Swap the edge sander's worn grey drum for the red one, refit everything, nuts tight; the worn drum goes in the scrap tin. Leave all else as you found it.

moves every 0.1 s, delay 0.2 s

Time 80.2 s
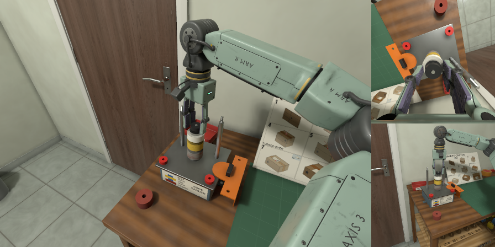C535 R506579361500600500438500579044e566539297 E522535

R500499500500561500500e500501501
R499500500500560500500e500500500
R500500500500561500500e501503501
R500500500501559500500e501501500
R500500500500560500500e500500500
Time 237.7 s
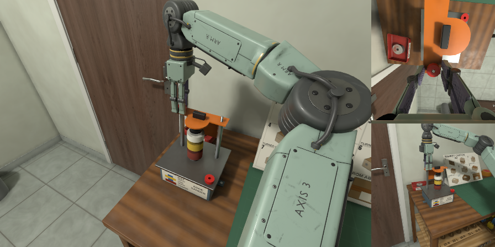C535 R495570376500600500470500405038e549536309 E522535

R500500500500441500500
R500501500500441500500
R499500500500441500500
R499500500500442500500e499513508
R500500500500442500500e500505503
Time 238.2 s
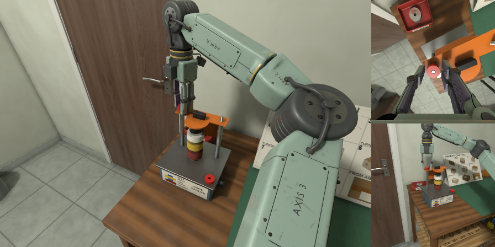C535 R495570376500600500569500427038e550542313 E522535

R500500499500441500500
R500500499500441500500
R500501500500441500500e500498499
R500500500500442500500
R500499499500441500500e500499499
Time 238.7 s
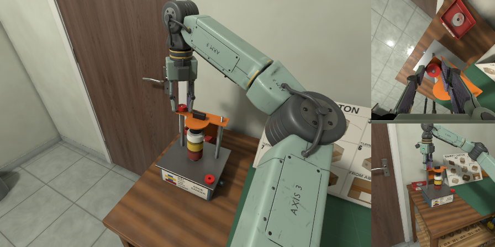C535 R494571376500600500596500528038e550547315 E522535

R500500500500441500500e501497497
R501500501500442500500
R501500500500442500500e500501501
R500501500500442500500e501499499
R500500500500441500500
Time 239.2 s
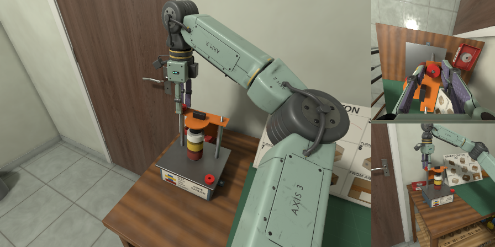C535 R495570376500600500520500598038e550546315 E522535

R500499500500441500500e500498499
R500500500500441500500
R501500500500446500486e500502501
R500501500500473500500
R500500500500506500500
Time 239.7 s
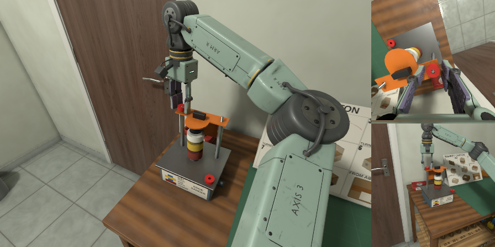C535 R495570376500600500424500565038e550546315 E522535

R500499500500533500500
R500499500500550500500
R500500500500558500500
R500500500500558500500
R500500500500558500500
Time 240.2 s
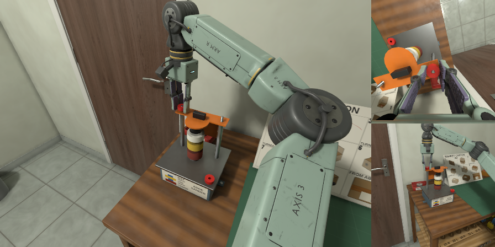C535 R495571376500600500436500577027e550544314 E522535

R500500500500558500500
R500499500500558500500
R500499500500559500500e498494497
R500499500500559500500
R499499500500559500500e499499500
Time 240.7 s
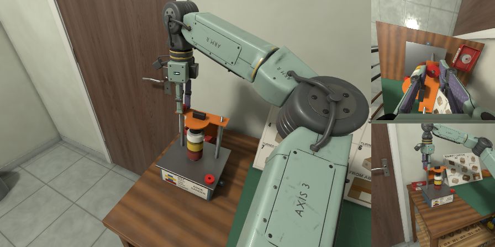C535 R495571376500600500538500592027e550537310 E522535

R499499500500558500500e500501501
R500499500500558500500e500502502
R500499500500558500500e499500501
R500499500500558500500e500501501
R499499500500558500500e499500501
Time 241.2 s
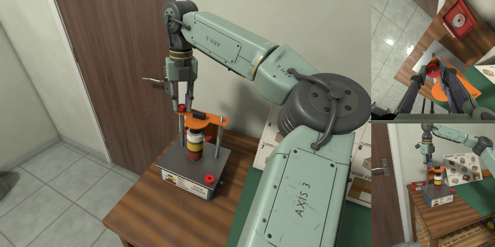C535 R495571376500600500600500509027e549537310 E522535

R499499501500560500500e499497499
R500499501500558500500e499499500
R500500501500559500500e499500500
R500500501500559500500e500502501
R500500501500558500500
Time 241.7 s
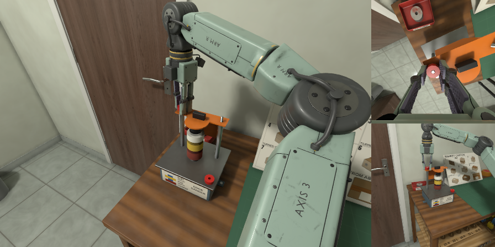C535 R495571376500600500555500417027e549537310 E522535

R500499501500560500500
R500499501500555500500
R500499501500535500500
R500499501500513500500
hold
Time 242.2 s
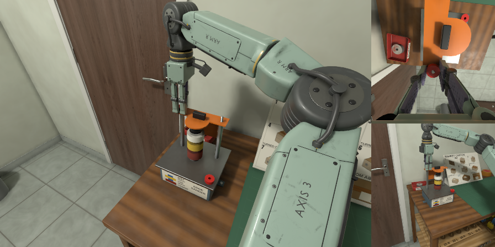C535 R495571376500600500454500411027e548533307 E522535

hold
R500499501500491500511
R500499501500480500500e502508504
R500500500500464500500
R500501500500450500500
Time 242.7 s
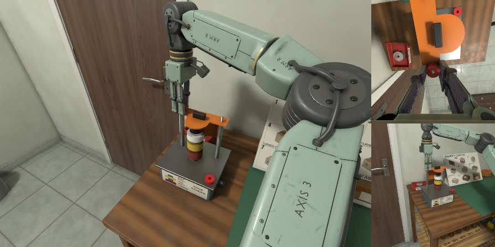C535 R495571376500600499447499415029e548532307 E522535

R500500500500444500500
R500500500500443500500
R500501500500443500500
R500501500500441500500
R499500499500442500500
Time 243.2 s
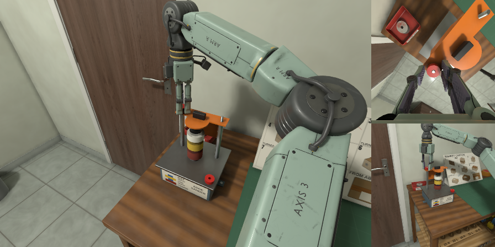C535 R495571376500600500531500405038e549538311 E522535

R499500499500443500500e501514507
R500500500500441500500
R500500500500443500500e500505503
R500500500500443500500e500499499
R500500500500442500500
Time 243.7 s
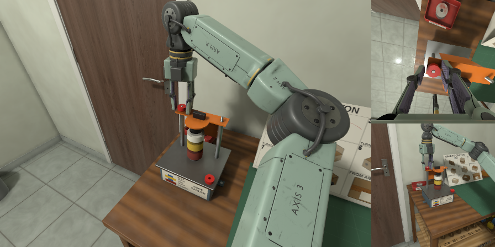C535 R494571376500600500599500483038e550546315 E522535

R501500500500442500500e501500500
R500500500500442500500e501498499
R500500499500443500500
R500500500500442500500e500499499
R500500501500442500500
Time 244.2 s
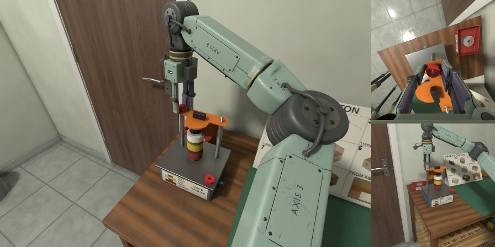C535 R495571376500600500563500578038e550546315 E522535

R500499500500442500500e500501500
R500501500500441500500e500498499
R501501500500442500500
R501500500500442500500e500501501
R500500500500447500480e500496499
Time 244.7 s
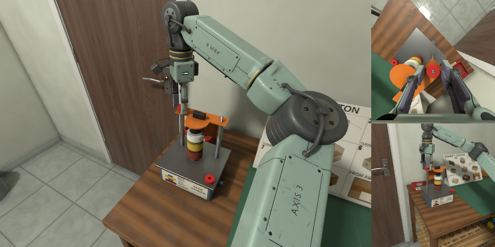C535 R494571376500600500461500592038e550546314 E522535

R500499500500475500500
R500500500500505500500
R500500500500533500500
R500500500500550500500
R500500500500556500500
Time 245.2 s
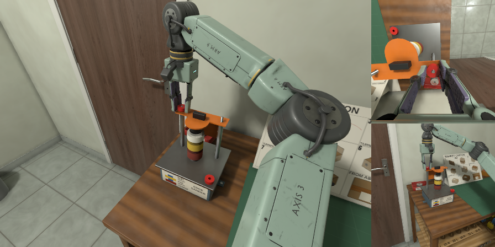C535 R495571376500600500416500554027e550545314 E522535

R500500500500557500500
R500500500500557500500
R500500500500557500500
R500500500500557500500e498494497
R500500500500557500500
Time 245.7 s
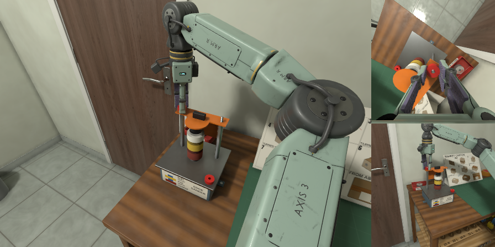C535 R495571376500600500499500600027e550539311 E522535

R500500500500558500500e499500501
R500500500500557500500
R500500500500558500500e500503502
R499500500500557500500
R499500500500558500500e499500501
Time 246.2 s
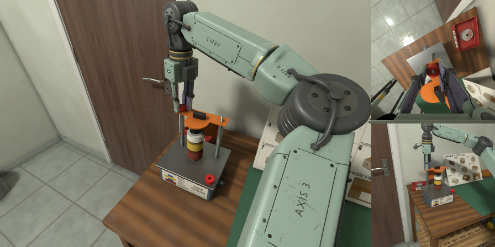C535 R495571376500600500587500549027e549536309 E522535

R500500500500557500500e501502501
R500500500500557500500e501502501
R500500500500557500500e500501501
R500500501500556500500
R500500501500557500500e500501500
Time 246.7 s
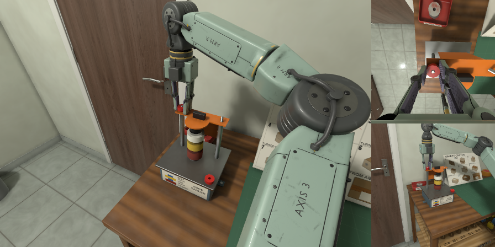C535 R495571376500600500585500447027e549537310 E522535

R500500501500552500500
R500500501500544500500e499496498
R499500500500538500500e500501501
R500500500500530500500e501504502
R500500500500517500500
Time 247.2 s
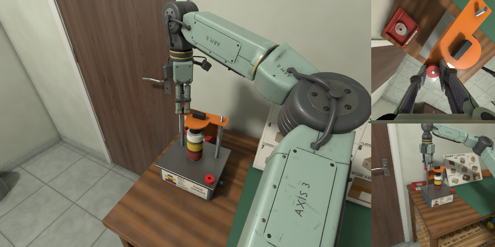C535 R495571376500600500508500400028e549536309 E522535

R500500500500508500500
hold
hold
R500500500500501500513
hold
